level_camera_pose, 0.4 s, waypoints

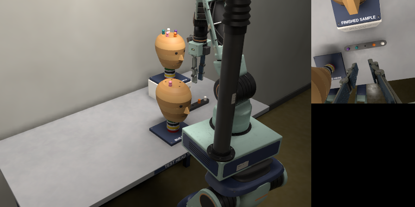R 193 652 1366, -1 100 -1, 72 1 70, 34. Base. Camera 851, -1 50 86, 100 1 0
R548663591499600499572501570034 B500500500

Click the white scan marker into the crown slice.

R564693614499600500582501557034
